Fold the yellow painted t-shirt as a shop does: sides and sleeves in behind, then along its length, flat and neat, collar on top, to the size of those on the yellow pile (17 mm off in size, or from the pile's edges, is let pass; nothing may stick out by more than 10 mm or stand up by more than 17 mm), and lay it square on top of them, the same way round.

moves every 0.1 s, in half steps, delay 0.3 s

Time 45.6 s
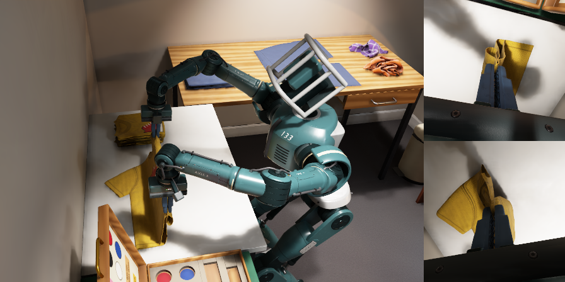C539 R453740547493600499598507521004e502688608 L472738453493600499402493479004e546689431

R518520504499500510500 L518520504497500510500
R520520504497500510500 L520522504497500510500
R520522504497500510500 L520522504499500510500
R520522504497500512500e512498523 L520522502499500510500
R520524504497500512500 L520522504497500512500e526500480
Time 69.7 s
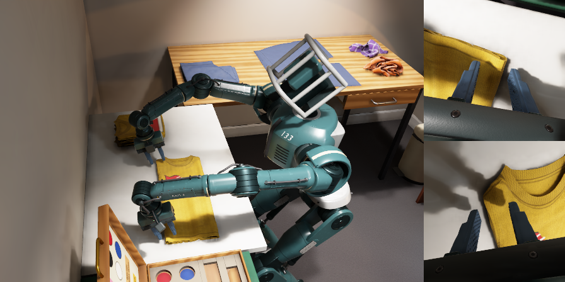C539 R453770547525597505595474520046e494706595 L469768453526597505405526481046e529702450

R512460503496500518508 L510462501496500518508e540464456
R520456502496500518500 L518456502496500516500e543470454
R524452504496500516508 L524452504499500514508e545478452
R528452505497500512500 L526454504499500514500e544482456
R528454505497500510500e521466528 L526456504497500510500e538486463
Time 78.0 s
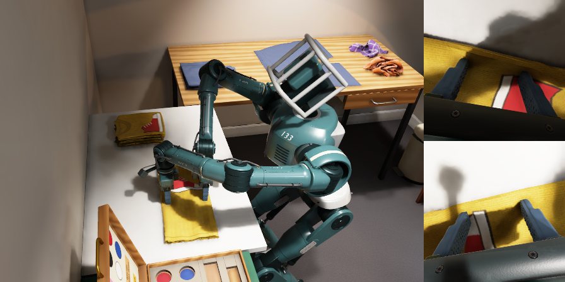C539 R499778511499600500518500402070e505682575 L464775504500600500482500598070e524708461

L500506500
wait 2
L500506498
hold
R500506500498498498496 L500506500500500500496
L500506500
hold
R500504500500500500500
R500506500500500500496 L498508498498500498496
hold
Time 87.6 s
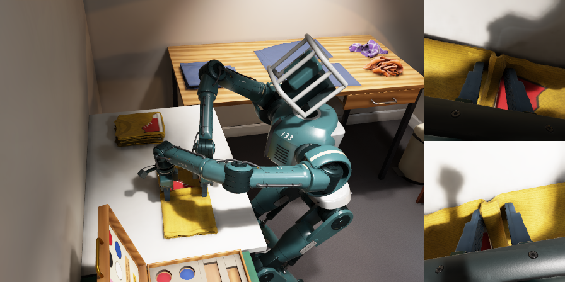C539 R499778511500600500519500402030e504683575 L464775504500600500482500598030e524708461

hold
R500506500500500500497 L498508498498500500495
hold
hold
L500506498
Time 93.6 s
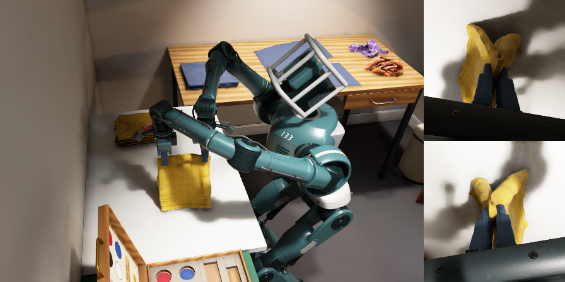C539 R499736511501600501518500402007e513669584 L464734504500600500483500599007e528691467

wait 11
R502492500e504490500 L500492500e502490500
R502478500e504476500 L500478500e502476500
R500462500e502462500 L500462500e502462500
R500452500e500456502 L498452500e500454500
R500444500e502452502 L498444500e502452502
R500448500e502454502 L500446500e502452502
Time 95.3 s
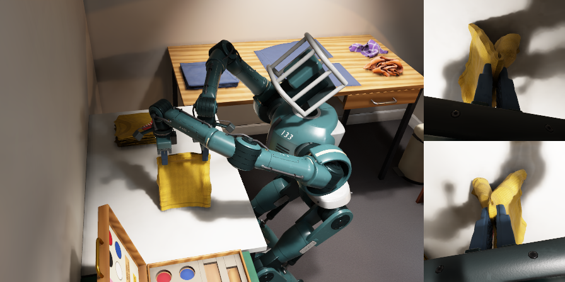C539 R500733511501600500518500402007e514664584 L464730504500600500483500599007e528686467

R502456500e500456500 L500456500e500456498
R502458500e500456500 L500458500e500456498
R500456500e500456500 L500456500e500454498
R500458500e500458500 L500458500e500456498
R500468500e498458500 L500466500e500460496
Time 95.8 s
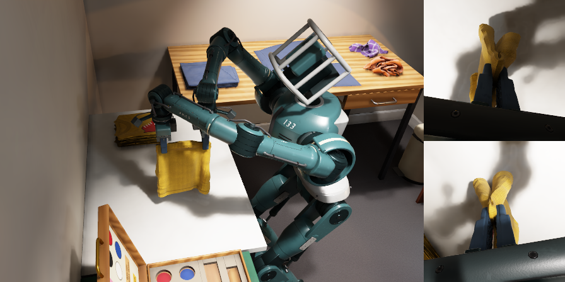C539 R500719511501600500518500402007e514651584 L464717504500600500483500599007e528674468

R500482500e498472500 L500482498e499474494
Re500490500
hold
hold
hold
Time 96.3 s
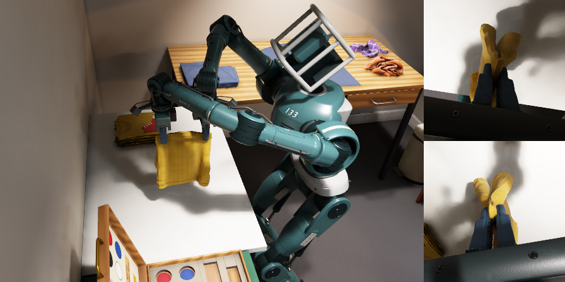C539 R500711511501600501518500402007e514643584 L464709504500600500483500599007e528666467

hold
hold
R500500500
hold
hold
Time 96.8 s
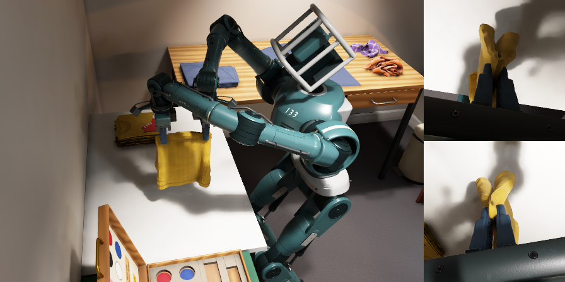C539 R500711511501600501518500402007e514643584 L464709504500600500483500599007e528666467

hold
hold
hold
hold
hold
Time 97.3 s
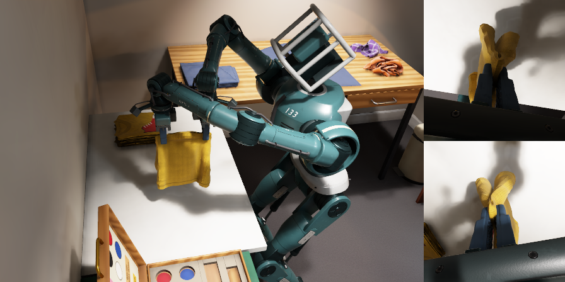C539 R500711511501600501518500402007e514643584 L464709504500600500483500599007e528666467

hold
hold
hold
hold
hold
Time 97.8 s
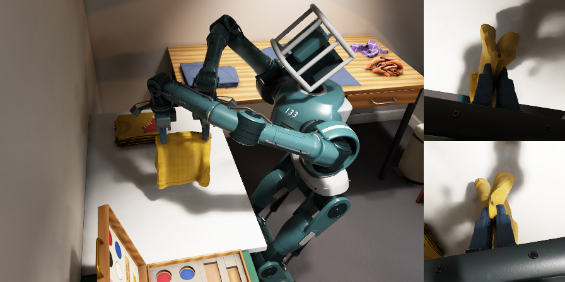C539 R500711511501600501518500402007e514643584 L464709504500600500483500599007e528666467

hold
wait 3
B500499499
B501495496
B503489493
L498500504 B505484489
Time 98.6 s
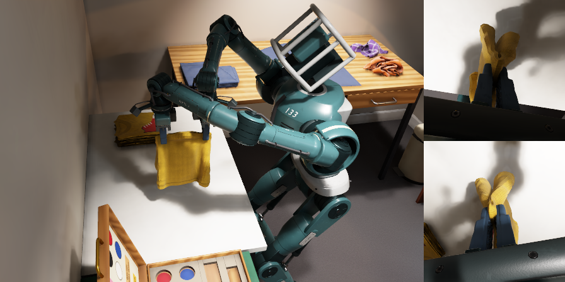C539 R500711511501600501518500402007e514643584 L464709504500600500483500599007e528666467

B506479486
B507475483
B509471480
B510468477
B510465476
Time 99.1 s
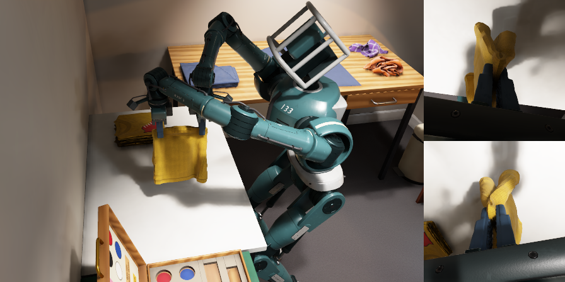C539 R495711522501600501514501401007e511643596 L459709516500600500487500599007e520666479

B510464475
B510463474
B511463474
B511463475
B510464476
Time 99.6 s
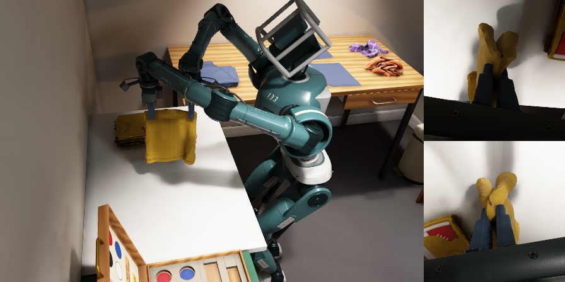C539 R485711548501600500506500400007e508643620 L449709545500600500495500600007e506666503

B509467477
B509470479
B508474481
B507477484
B505482487
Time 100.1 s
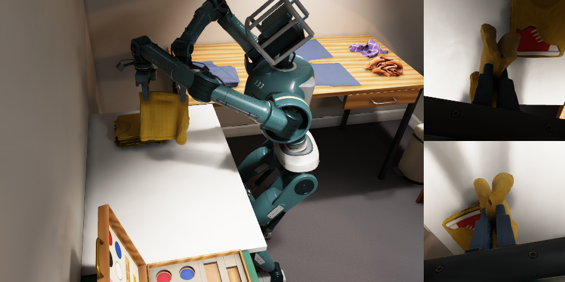C539 R476711575501600500497500400007e506643645 L440709575500600500504500600007e494666528

B504487491
B502493495
hold
hold
hold
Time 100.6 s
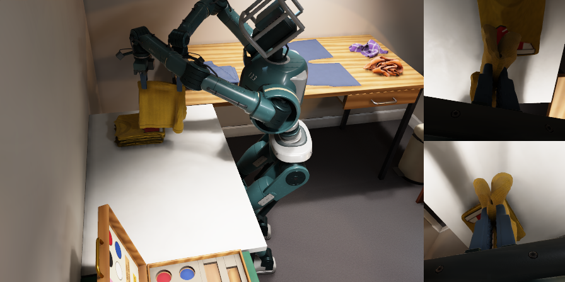C539 R473711590501600500492500400007e506643656 L437709592500600500509500600007e489666540

hold
hold
hold
hold
hold
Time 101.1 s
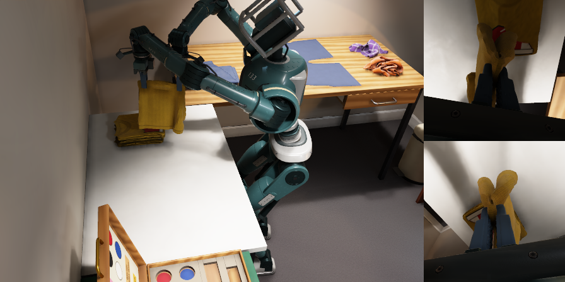C539 R473711590501600500492500400007e506643656 L437709592500600500509500600007e489666540

hold
hold
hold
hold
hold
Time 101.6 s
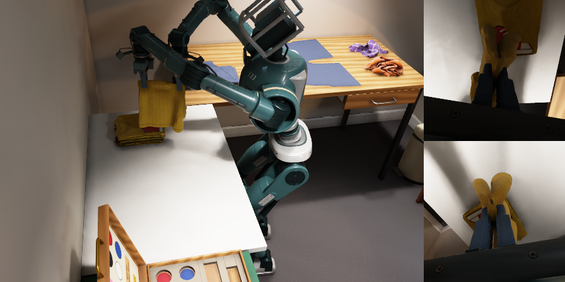C539 R473711590501600500492500400007e506643656 L437709592500600500509500600007e489666540

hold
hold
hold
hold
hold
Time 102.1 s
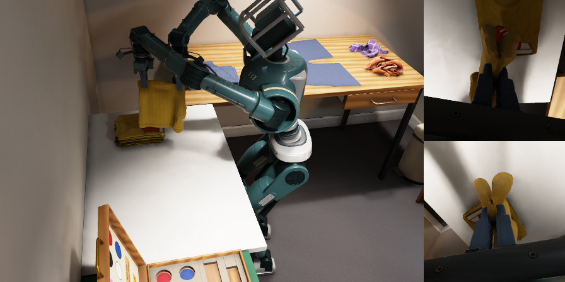C539 R473711590501600500492500400007e506643656 L437709592500600500509500600007e489666540

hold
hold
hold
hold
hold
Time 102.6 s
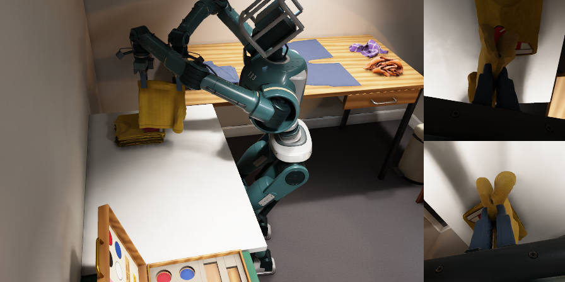C539 R473711590501600500492500400007e506643656 L437709592500600500509500600007e489666540

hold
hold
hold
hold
R498500502500496500500 L498500500500494500500
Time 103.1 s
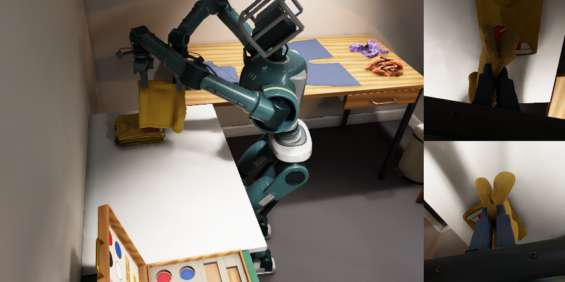C539 R473711590501600500492500400007e506643656 L437709592500600500509500600007e489666540

R497498505500490502500 L498498498500488502500
R495498509500488502500 L497498496502488502500
R496498513502488502500 L495496495502488500500
R496498513502486500500 L495498497502486500500
R494496515502484500500 L495498497502484500500
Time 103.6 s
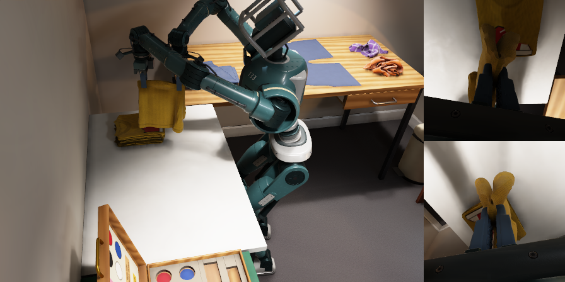C539 R473711591500600500496500400007e506644657 L437709592500600500504500600007e489666539

R493496517502482502500 L495498493502482502500
R491496518502480502500 L493496493502480502500
R491496518504478499500 L493496493502480500500
R489496520504478499500 L493496493502478500500
R485498521504478501500 L494498491502476502500
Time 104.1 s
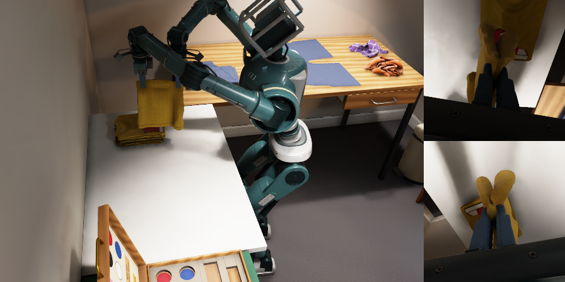C539 R471710595499600502511502401007e505645661 L435708590499600502489497599007e489666538

R485496521505476503500e502502510 L494496491504474501500
R483496521505474503500e502502510 L494496491504474501500
R481496521504474501500e500504510 L492496491505474503500e502490487
R479496522504474501500 L492496491505474503500e504488487
R477496522505472503500 L492496491505472503500
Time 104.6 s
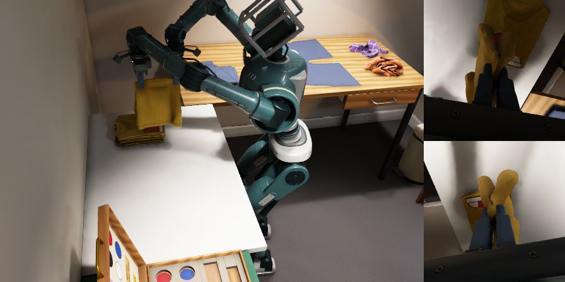C539 R468709600498600505532505406007e505647663 L434707588499600505468495594007e489666536

R475496522505472503500 L492496491505472503500
R475496521507472503500 L494496491505472503500
R473498521507472505500 L494496491505470503500
R471498519505470505500 L492498491505470503500
R469498520505470505500 L493498493505472505500
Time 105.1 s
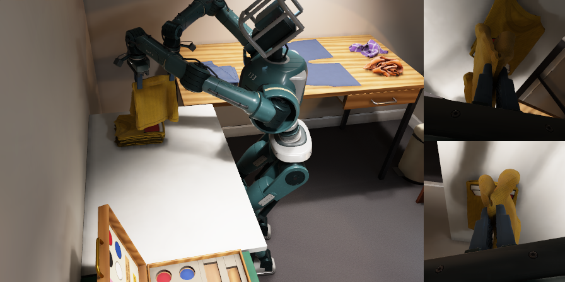C539 R462708606495600508555509417007e504649666 L432706586494599508445490583007e490663532

R467498520505472505500 L493498493505472505500
R467498518507472507500e499502504 L492498491505470505500e508486486
R464498516507470507500e498502502 L491498493505470507500
R460496515506470509500e497506505 L491498493503470508500
R458498515506470509500e495510507 L491500493504468510500
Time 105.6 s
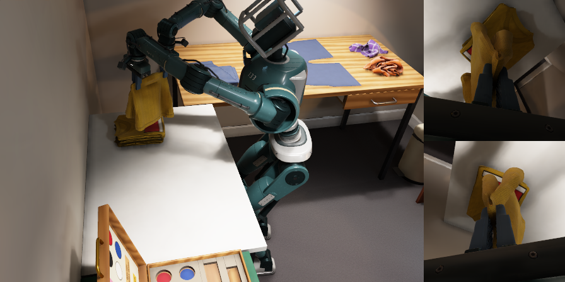C539 R453708611488599510574516435007e502651668 L430705584488599511426484565007e491662527

R456498516506470509500e495510505 L491500495504468510500
R456498514506470509500e495510505 L489498496506470509500
R455498512504470511500e495510505 L487498496504472510500
R453498510504470511500 L487498496504472511500
R453498508504472511500 L487500498504472511500
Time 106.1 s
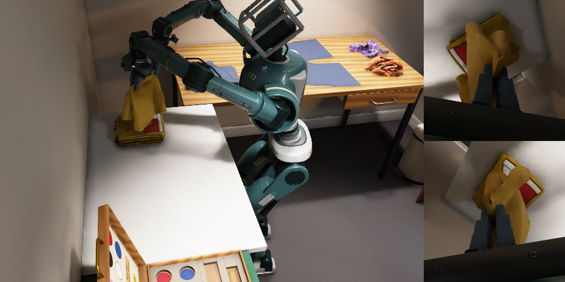C539 R443707615478597510588524459007e501654669 L427705583478597510412476540007e493659525

R454498506504474511500 L486498498502474512500
R456500504502476512500 L484498499502476512500
R456498504502478512500 L484498499502478512500
R458498501502480512500 L483500497500480510500
R459500499502482510500 L482500499500482510500
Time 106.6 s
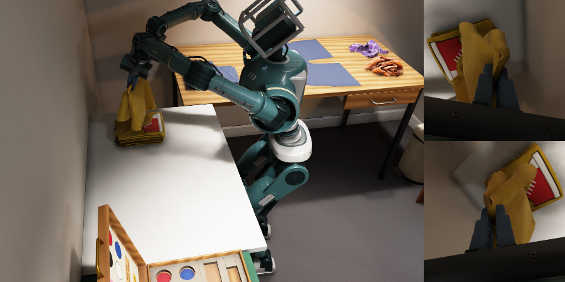C539 R430707617466594506593534484007e499657670 L424705582466594506408465517007e494656525

R462500501500486510500e493506495 L480500499500484510500
R461500499500486510500 L479500497500486510500
R463498496500486510500 L479500496502486510500
R463500496500488510500 L479500496500488510500
R463502496500490510500 L477502498499488508500
